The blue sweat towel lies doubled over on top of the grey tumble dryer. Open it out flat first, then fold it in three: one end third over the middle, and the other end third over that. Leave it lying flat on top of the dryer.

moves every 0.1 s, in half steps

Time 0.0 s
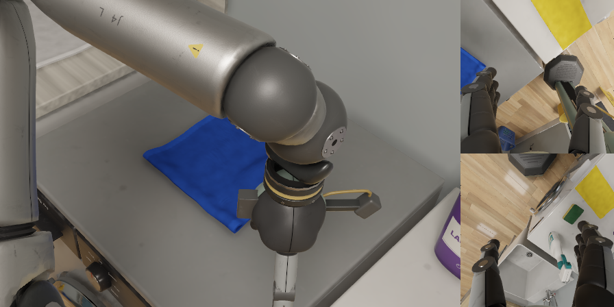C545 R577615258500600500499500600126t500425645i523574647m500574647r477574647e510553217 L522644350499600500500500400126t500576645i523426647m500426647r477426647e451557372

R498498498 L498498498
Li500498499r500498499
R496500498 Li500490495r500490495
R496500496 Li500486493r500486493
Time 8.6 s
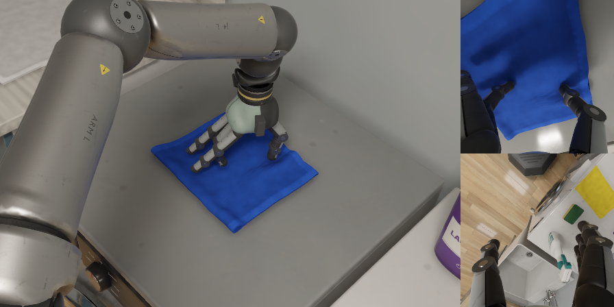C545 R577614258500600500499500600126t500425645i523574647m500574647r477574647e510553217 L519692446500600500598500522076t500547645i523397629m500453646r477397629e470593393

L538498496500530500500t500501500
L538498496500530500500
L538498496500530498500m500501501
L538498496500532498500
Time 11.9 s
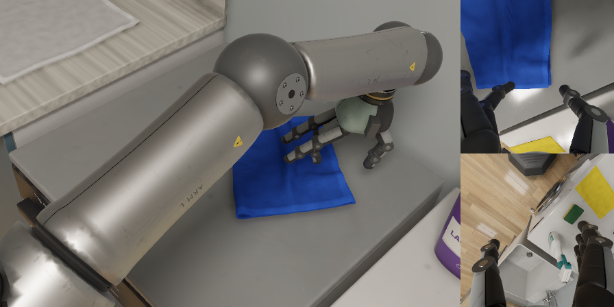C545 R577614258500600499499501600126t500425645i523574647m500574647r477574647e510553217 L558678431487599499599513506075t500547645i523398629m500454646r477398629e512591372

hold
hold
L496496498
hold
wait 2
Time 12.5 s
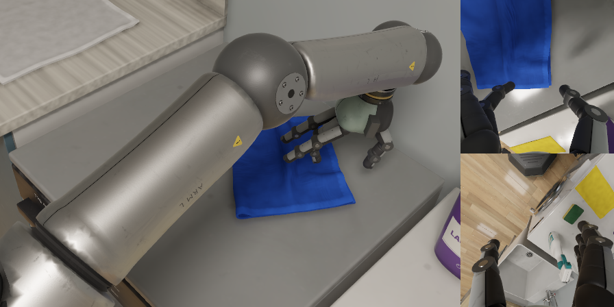C545 R577614258500600500499500600126t500425645i523574647m500574647r477574647e510553217 L558678431487599499599513506075t500547645i523398629m500454646r477398629e512591372

L498504494500496500500t500496500m500504500
L501512490500492500500t500492500m500507500
L503518488500490500500t500489500m500510500
L505522488500488500500t500488500m500512500
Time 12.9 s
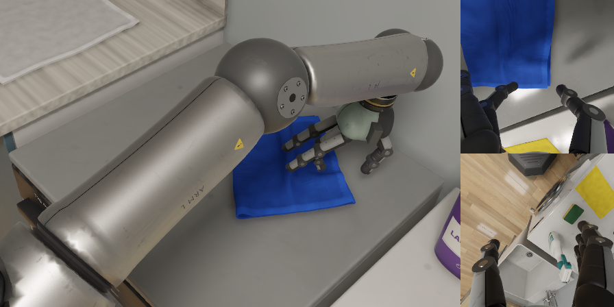C545 R577614258500600500499500600126t500425645i523574647m500574647r477574647e510553217 L559680430487599499599513510064t500542645i523398629m500460646r477398629e513593372

L507528488500486498500t500496500i500500501m500506500r500500501
L507530488502486498500t500488499i500503503m500518497r500503503
L501528490t500499500i500499500m500501500r500499500
L500522494500498500500m500501500
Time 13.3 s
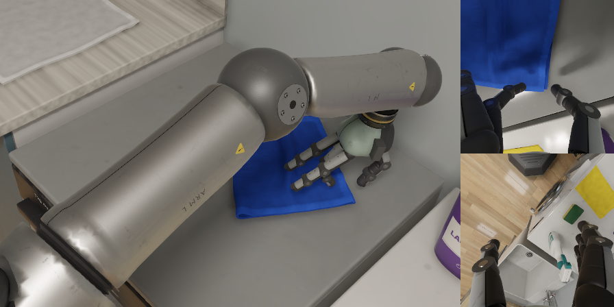C545 R577615258500600499499501600126t500425645i523574647m500574647r477574647e510553217 L561688428487599498597513519043t500533644i523398630m500472646r477398630e513596373

L498516496t500500501r500499499
L498510496
L498504496r500498498
Lt500499500
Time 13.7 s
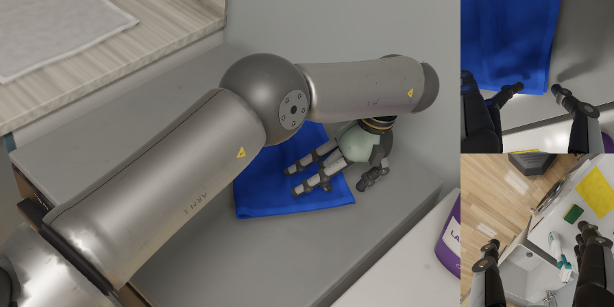C545 R577614258500600499499501600126t500425645i523574647m500574647r477574647e510553217 L561690428487599498597513519046t500533645i523399630m500470646r477399631e514598373

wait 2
L496498498
L496502498
L498506498
L498508498
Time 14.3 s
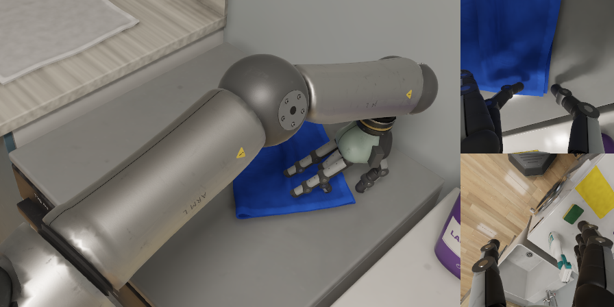C545 R577614258500600500499500600126t500425645i523574647m500574647r477574647e510553217 L561691428487599498597513519046t500533645i523399630m500470646r477399630e514599373

L496508496
L496506496
L498506498e504506498
L496496496e506510498
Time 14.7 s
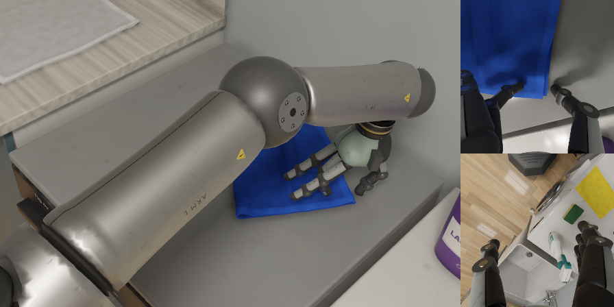C545 R577614258500600500499500600126t500425645i523574647m500574647r477574647e510553217 L561693428488599498597513519045t500532645i523399630m500469646r477399630e514599373

Le506510498
L498498498r500498498
hold
hold
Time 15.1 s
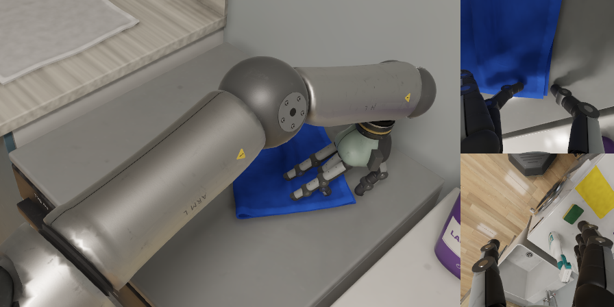C545 R577615258500600499499501600126t500425645i523574647m500574647r477574647e510553217 L561693428487599498597513519045t500532645i523399630m500469646r477399631e514600373

hold
L496494498t500499500m500501500r500498498
L496492498t500495500m500504500
L498494498
Lt500495500m500504500
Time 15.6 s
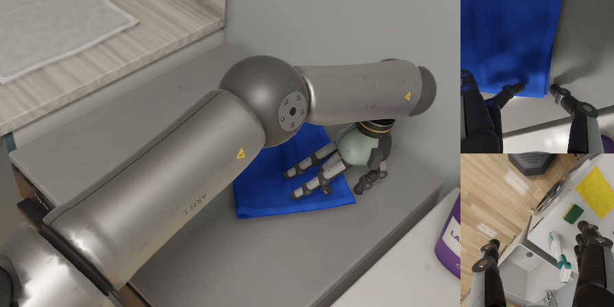C545 R577614258500600499499501600126t500425645i523574647m500574647r477574647e510553217 L561692428487599498597513519040t500529645i523399630m500472646r477400631e514599373

Lt500495500m500504500
Lt500495500m500504500
Lt500495500m500504500
Lt500495500m500504500
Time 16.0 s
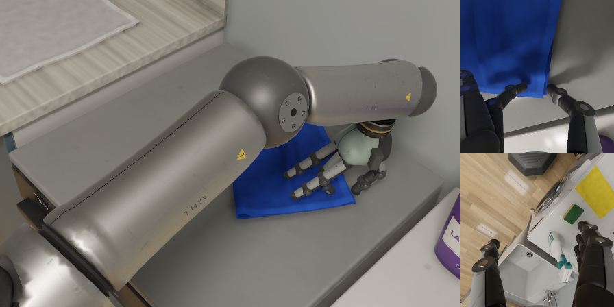C545 R577614258500600500499500600126t500425645i523574647m500574647r477574647e510553217 L561692428487599498597513519031t500524645i523399630m500476646r477400631e514599373

Lt500495500m500504500
Lt500495500m500504500
Lt500495500m500504500
Lt500495500m500504500
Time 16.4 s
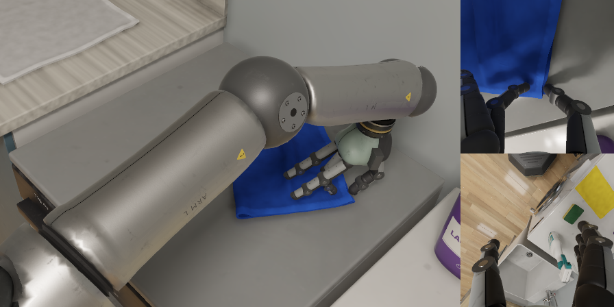C545 R577614258500600500499500600126t500425645i523574647m500574647r477574647e510553217 L561692428487599498597513519021t500519645i523399630m500481646r477400631e514599373

Lt500495500m500504500
Lt500495500m500504500
Lt500495500m500504500
Lt500495500m500504500
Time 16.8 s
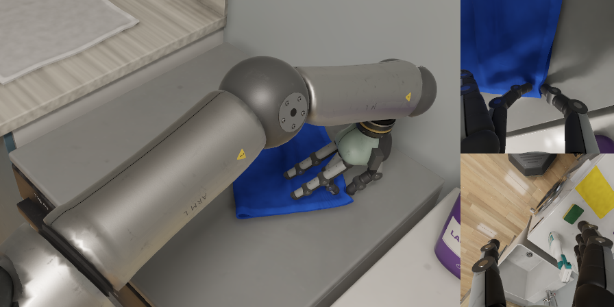C545 R577614258500600500499500600126t500425645i523574647m500574647r477574647e510553217 L561692428487599498597513519012t500514645i523399630m500485646r477400631e514599373

Lt500495500m500504500
L496496496t500495500m500504500
L494488496t500495500m500504500
L492480497t500495500m500504500e498488498
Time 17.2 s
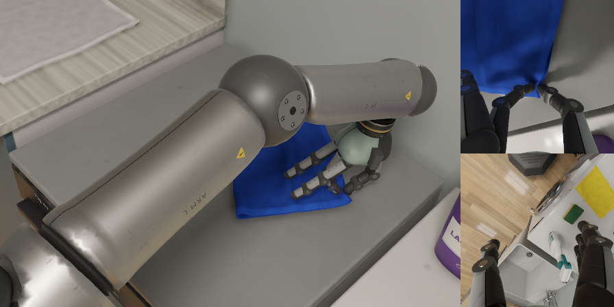C545 R577615258500600500499501600126t500425645i523574647m500574647r477574647e510553217 L561692428487599498597513519002t500509645i523399630m500489646r477400631e514599373

L488462495t500495500m500504500e494472496
L484444493t500495500m500505500
L482438493t500494500m500506500
L482444493m500507499
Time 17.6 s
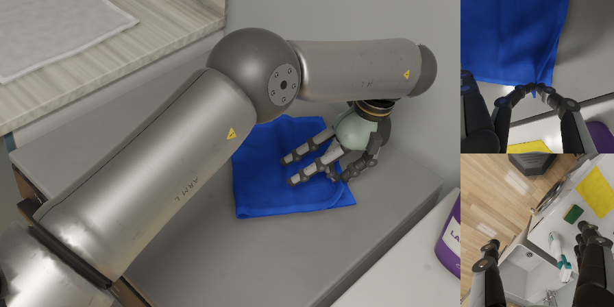C545 R577614258500600500499501600126t500425645i523574647m500574647r477574647e510553217 L558682427487599498597513519000t500507646i523399630m500490648r477400631e510590373

L488464495t500495499m500508499
L494486496t500493497i500499499m500510496r500498498
Lt500487494i500502501m500519491r500501501
Lt500482490i500505504m500527485r500504503
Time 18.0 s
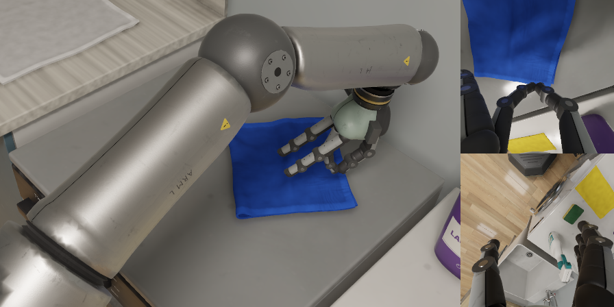C545 R577615258500600500499501600126t500425645i523574647m500574647r477574647e510553217 L557677427487599498597513519000t500504646i523400631m500492648r477400632e509586373

Lt500481490i500507506m500528484r500507505
Lt500502499i500501500m500504498r500502501
Li500495496
Li500493494r500495496
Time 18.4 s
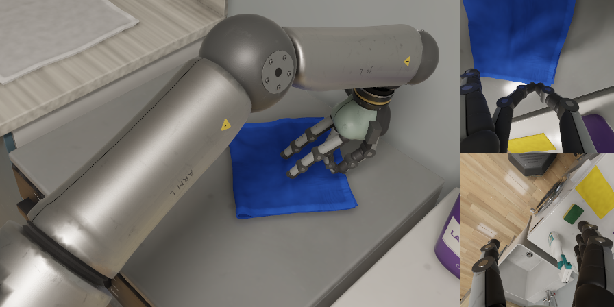C545 R577614258500600500499500600126t500425645i523574647m500574647r477574647e510553217 L557677427487599498597513519000t500506646i523405635m500492648r477404635e509586373

Lt500498498i500495496m500507497
L498498498r500498499
Li500499499r500501501
Li500499499m500507497r500503503
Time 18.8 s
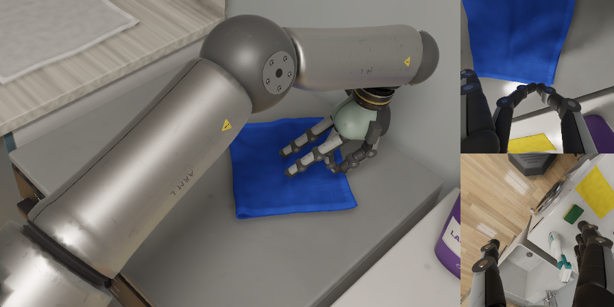C545 R577614258500600500499500600126t500425645i523574647m500574647r477574647e510553217 L557677427487599498597513519000t500507645i523402633m500493647r477401632e509587373

Li500500499r500502502
Li500501500r500503502
Lt500497498i500498499r500501500
L498502496t500501499i500498498m500502498r500499499
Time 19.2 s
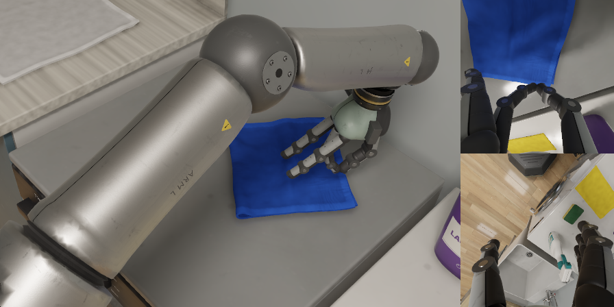C545 R577614258500600499499501600126t500425645i523574647m500574647r477574647e510553217 L557677427487599498597513519000t500507645i523406637m500493647r477406636e509587373

L501508492500500498500t500513500i500493494m500489500
L503516490500502496500t500524500i500494494m500477500
L505518490502504494500t500524500i500494495m500476500r500490492
L505520488502504494500t500518500
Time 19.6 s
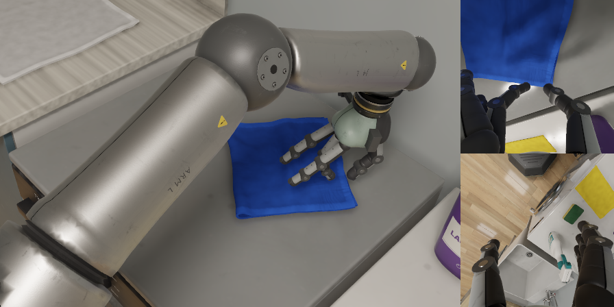C545 R577615258500600500499500600126t500425645i523574647m500574647r477574647e510553217 L558681426490599498598511518029t500523645i523399631m500476647r477404635e507587374

L505520488502504496500
L505520488502504496500m500497500r500496496
L507520488502502494500
L503520492500502496500m500501500
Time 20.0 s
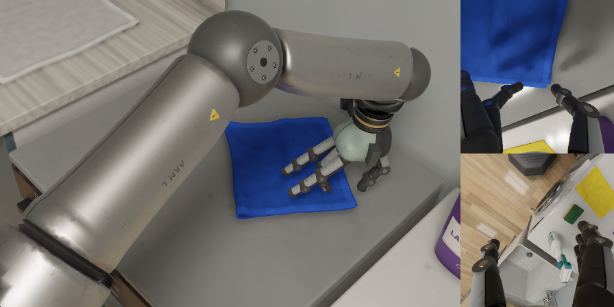C545 R577615258500600500499500600126t500425645i523574647m500574647r477574647e510553217 L560686423493600499599507515047t500533645i523397629m500468647r477400631e505587376

L500522494500502498500r500496497
L500520496
L498516496r500497497
L496512498
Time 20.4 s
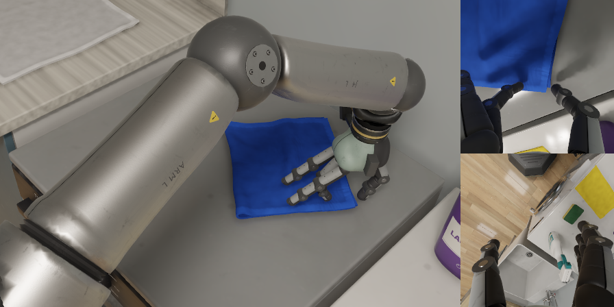C545 R577614258500600500499500600126t500425645i523574647m500574647r477574647e510553217 L561691423494600499599506514046t500533645i523397629m500469647r477397629e506590377

L498508498
L498502498
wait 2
Lt500497500m500503500
L498498498t500495500m500505500
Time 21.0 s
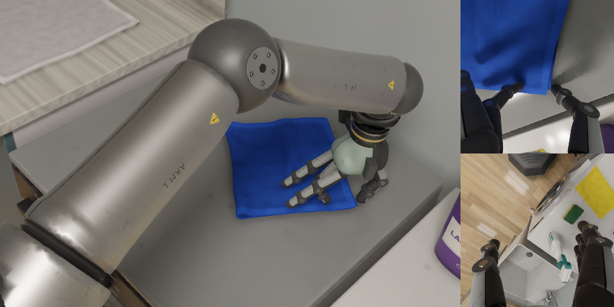C545 R577614258500600500499500600126t500425645i523574647m500574647r477574647e510553217 L560692423494600499599506514046t500533645i523397629m500469647r477397629e506591377

Lm500505500
Lt500495500m500505500
Lt500494500m500505500
Lm500506500
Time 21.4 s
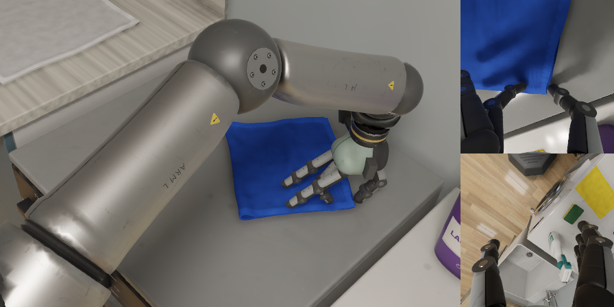C545 R577614258500600500499500600126t500425645i523574647m500574647r477574647e510553217 L560693423494600499599506514035t500528645i523397629m500475647r477397629e506591377

Lt500494500m500506500
Lt500494500m500506500
Lt500494500m500506500
Lt500494500m500506500
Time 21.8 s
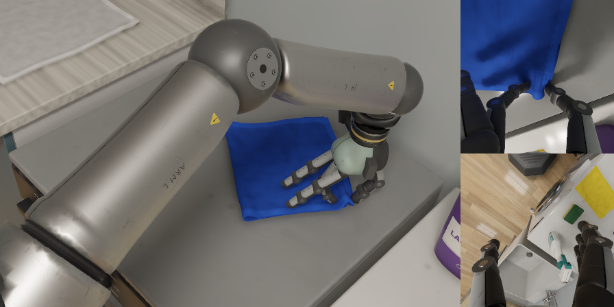C545 R577614258500600500499500600126t500425645i523574647m500574647r477574647e510553217 L560693423494600499599506514025t500522645i523397629m500480647r477397629e506591377

Lt500494500m500506500
Lt500494500m500506500
Lt500494500m500507500
Lt500494500m500507499
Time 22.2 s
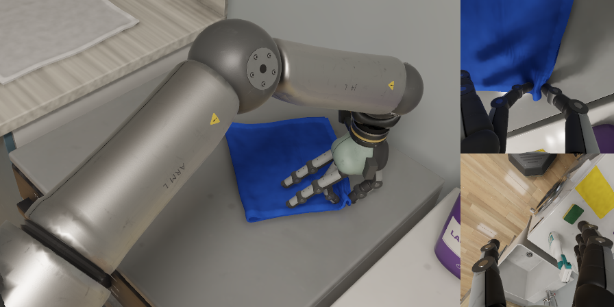C545 R577614258500600500499500600126t500425645i523574647m500574647r477574647e510553217 L560692423494600499599506514012t500515645i523397629m500486648r477397629e506591377

Lt500494500m500507499
Lt500494500m500508499
Lt500493499m500505499
Lt500493499m500503499
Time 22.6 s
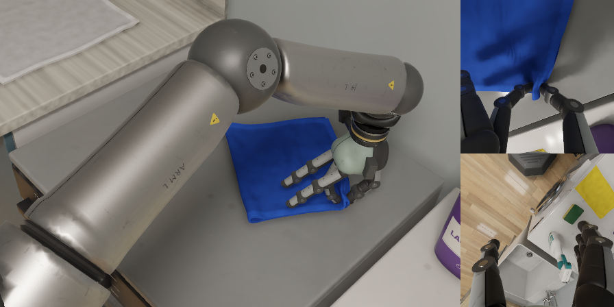C545 R577614258500600500499500600126t500425645i523574647m500574647r477574647e510553217 L560692423494600499599506514006t500511646i523397629m500488648r477397629e506591377

L496492496t500493497i500501501m500510496r500501501
L492482497t500488494i500504503m500520491r500505504
L488466497t500483491i500506505m500528486r500506505
L486454495t500483491i500506505m500528485r500506505
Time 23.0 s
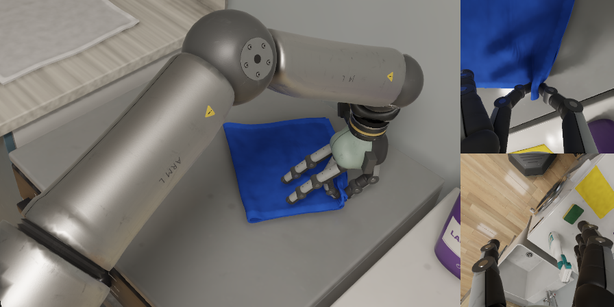C545 R577615258500600499499501600126t500425645i523574647m500574647r477574647e510553217 L559688423494600499599506514002t500509645i523401633m500489648r477401632e504588377

L484448493i500506505r500506505
L482454495i500506505r500506505
L488470497i500507505r500507505
Li500507505r500507504
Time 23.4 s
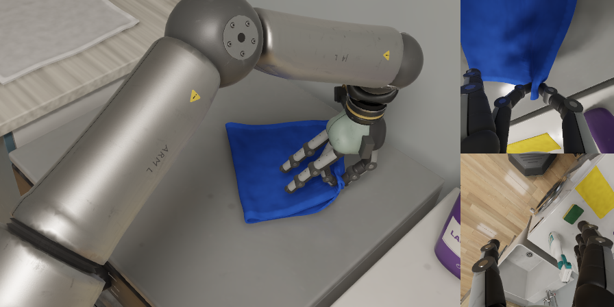C545 R577614258500600500499500600126t500425645i523574647m500574647r477574647e510553217 L556680422494600499599506514002t500509645i523408638m500489648r477408638e500582377

Li500504503r500507504
Li500504503r500507504
Li500502501r500507504
Li500501500r500507504
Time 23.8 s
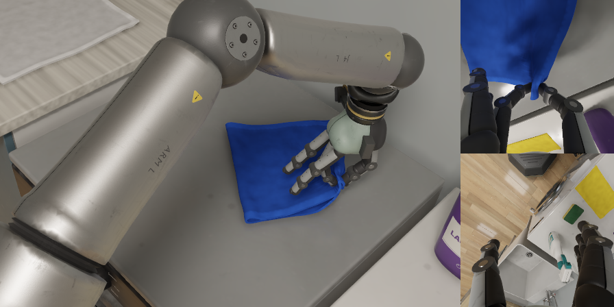C545 R577615258500600499499501600126t500425645i523574647m500574647r477574647e510553217 L557680422494600499599506514002t500509645i523413641m500489648r477417642e501582377

L498496496i500499499r500506503
L500496496i500502501r500505502
Li500504502
hold
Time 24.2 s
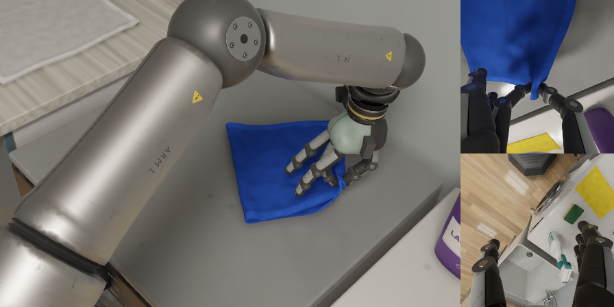C545 R577614258500600500499500600126t500425645i523574647m500574647r477574647e510553217 L557680422494600499599506514002t500509645i523416642m500489648r477423645e501582376

Li500504502
Li500504502
L498502498
L502510498i500503501
L508518499i500502501
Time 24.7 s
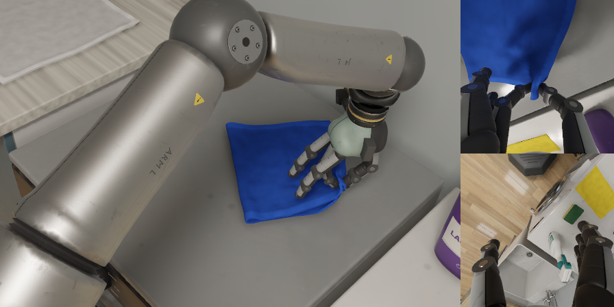C545 R577614258500600500499500600126t500425645i523574647m500574647r477574647e510553217 L558682422494600499599506515002t500509645i523420644m500489648r477423645e501583376

L512526501i500502501
L512530501i500502501
L512528499
L510522499
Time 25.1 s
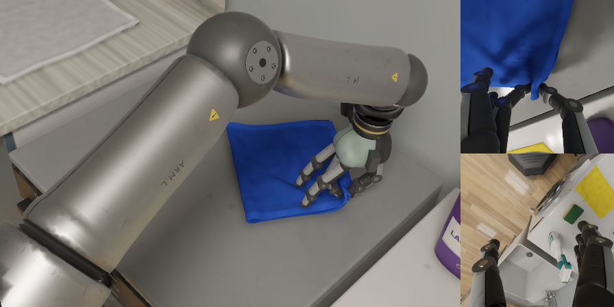C545 R577615258500600499499501600126t500425645i523574647m500574647r477574647e510553217 L561689423494600499599507515002t500509645i523422645m500489648r477423645e505588376

L506516500
L502508498
hold
L498498498
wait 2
Lt500487494i500498499m500524488r500497499
Lt500502498i500488494m500507495r500489494
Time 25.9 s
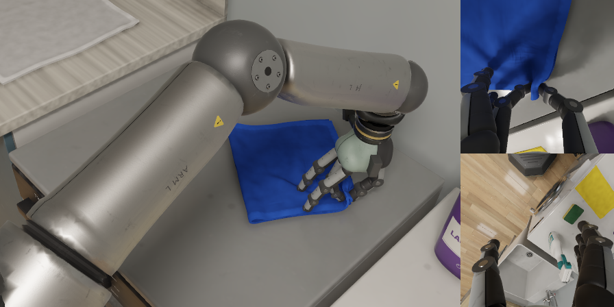C545 R577614258500600500499500600126t500425645i523574647m500574647r477574647e510553217 L562691423494600499599506514002t500509645i523422645m500489648r477422645e507590376

Lt500518500i500482489m500487499r500484491
Lt500523500i500483489m500480499r500482489
Lt500524500i500488492m500477500r500484489
Lt500514500i500490492m500486500
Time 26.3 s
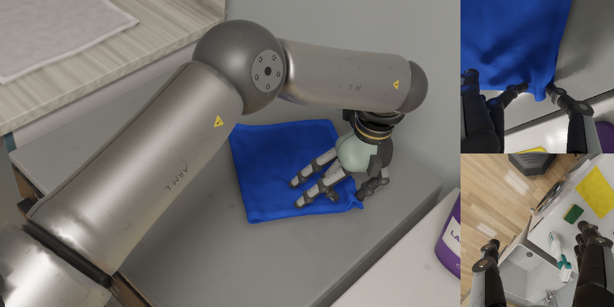C545 R577614258500600500499500600126t500425645i523574647m500574647r477574647e510553217 L562691423494600499599506514029t500524645i523406636m500477647r477406636e507590376

Lt500506500m500495500r500494495
hold
hold
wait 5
L498494498
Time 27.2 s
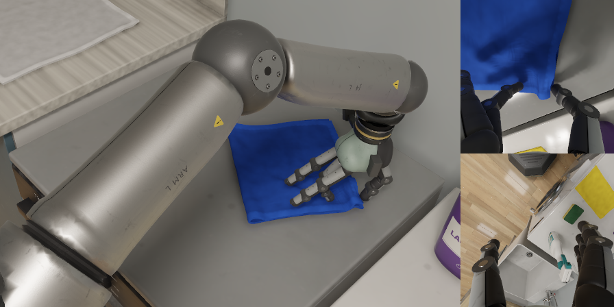C545 R577614258500600500499501600126t500425645i523574647m500574647r477574647e510553217 L562691423494600499599506514047t500533645i523398629m500469647r477398630e507590376

L498490496500500502500
L498486496500500506500
L498484498499500508500
L500484498498500506500
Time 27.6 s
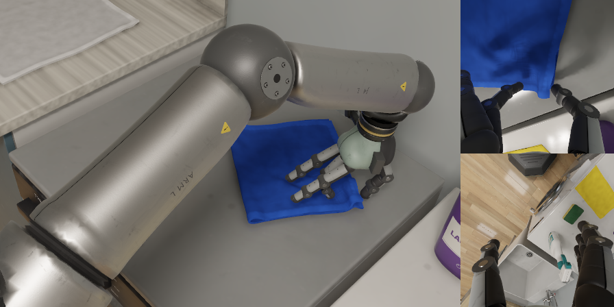C545 R577614258500600499499501600126t500425645i523574647m500574647r477574647e510553217 L562689423491600499599509515047t500533645i523398629m500469647r477398630e510591374

L498484498500500506500
L498486498500500504500
L498492496
hold
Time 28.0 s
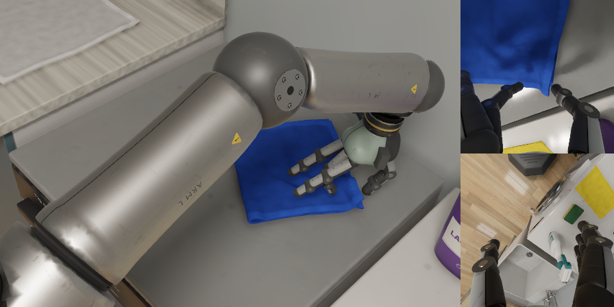C545 R577615258500600500499500600126t500425645i523574647m500574647r477574647e510553217 L562687423487599498598513514047t500533645i523398629m500469647r477398630e512591372

hold
hold
hold
L504504496500500496500
L510510495502500494500
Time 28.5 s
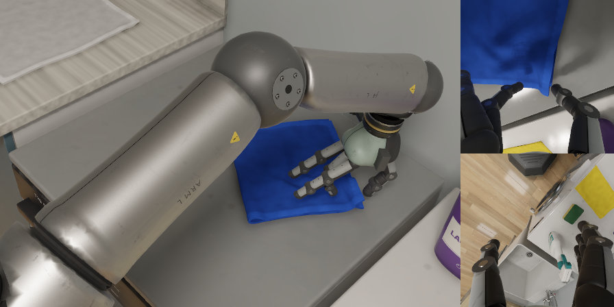C545 R577614258500600500499500600126t500425645i523574647m500574647r477574647e510553217 L563688423489599498598511514047t500533645i523398629m500469647r477398630e512591372

L506512498502500496500
L500514498
L498512496500500498500
L496508496
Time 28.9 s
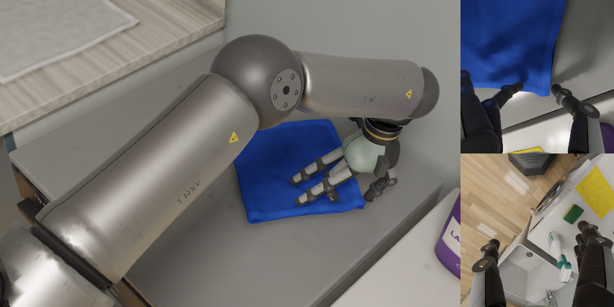C545 R577615258500600500499500600126t500425645i523574647m500574647r477574647e510553217 L564691423490600499598510514047t500533645i523398629m500469647r477398630e511593373

L496502496
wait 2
Lt500498500m500502500
Lt500495500m500505500
Lt500495500
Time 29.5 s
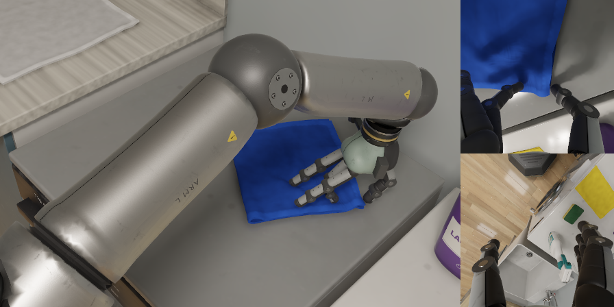C545 R577614258500600500499500600126t500425645i523574647m500574647r477574647e510553217 L564692423491600499598509514044t500532645i523398629m500470647r477398630e511593374

Lt500495500m500505500
Lt500495500m500505500
Lt500495500m500505500
Lt500495500m500505500
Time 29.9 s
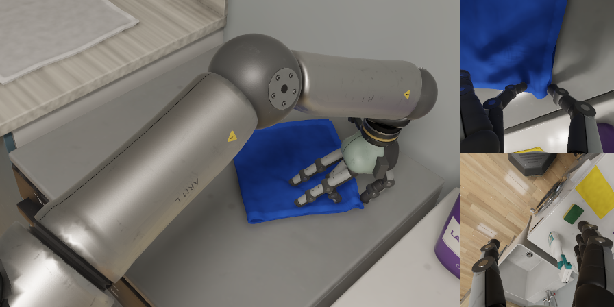C545 R577614258500600500499500600126t500425645i523574647m500574647r477574647e510553217 L563692423491600499598509514033t500526645i523398629m500476647r477398630e511593374

Lt500495500m500505500
Lt500495500m500505500
Lt500495500m500505500
Lt500495500m500505500
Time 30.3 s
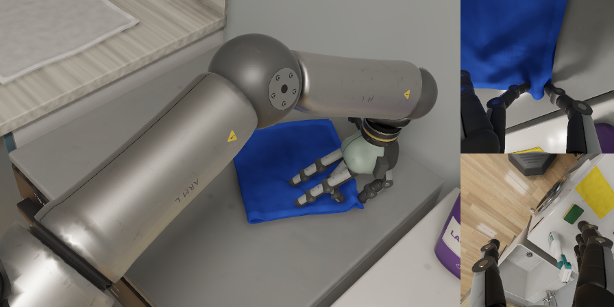C545 R577614258500600500499500600126t500425645i523574647m500574647r477574647e510553217 L563692423491600499598509514023t500522645i523398629m500481647r477398630e511593374

Lt500495500m500505500
Lt500495500m500505500
Lt500495500m500505500
Lt500495500m500505500
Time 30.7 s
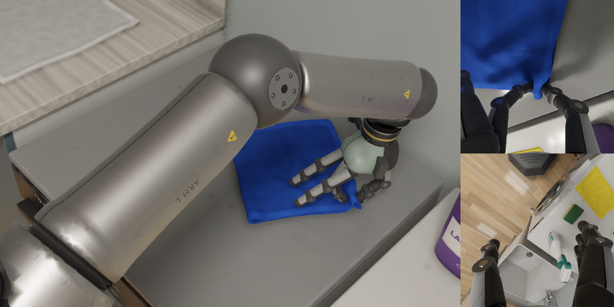C545 R577614258500600500499501600126t500425645i523574647m500574647r477574647e510553217 L563692423491600499598509514013t500516645i523398629m500486647r477398630e511593374

Lt500495500m500505500
Lt500495500m500506500
Lt500494500m500506500
Lt500494499m500507499
Lt500493499m500508498
Lt500494498m500510496
Lt500489495i500504504m500519491r500504503
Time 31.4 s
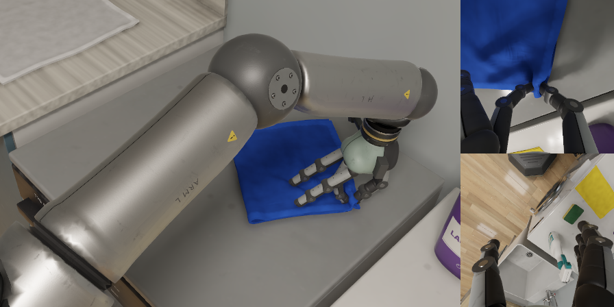C545 R577614258500600500499500600126t500425645i523574647m500574647r477574647e510553217 L563692423491600499598509514004t500511646i523398629m500489649r477398630e511593374

Lt500483491i500506505m500528485r500506505
Lt500482491i500506505m500529484r500506505
Li500506505r500506505
Li500506505r500506505
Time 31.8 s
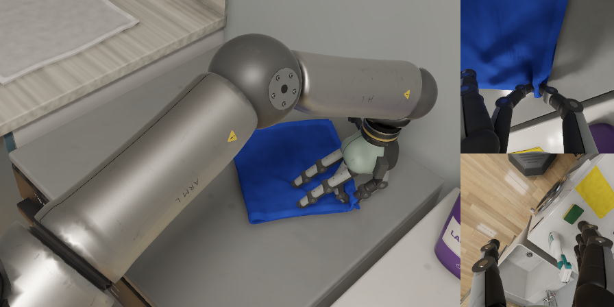C545 R577614258500600500499500600126t500425645i523574647m500574647r477574647e510553217 L563692423491600499598509514002t500510645i523403634m500490648r477404635e511593374

Li500507505r500507505
Lr500507504
Li500504503r500504503
Li500505503r500505503
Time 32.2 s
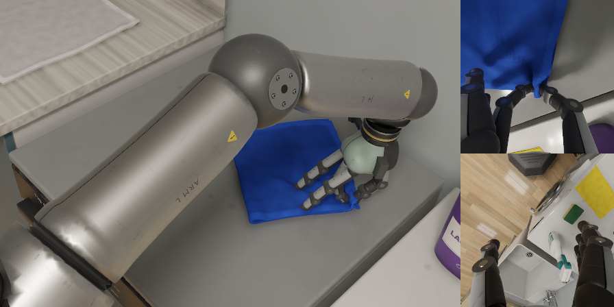C545 R577614258500600500499500600126t500425645i523574647m500574647r477574647e510553217 L563692423491600499598510514002t500510645i523410639m500490648r477411640e511593374

Lr500506503
Li500502501r500502501
Li500502501r500502501
Li500502501r500504502
Lr500504502
Li500503501
Li500503501r500502501
Li500503501r500502501
Li500504502
Li500504502
L498496498r500501500
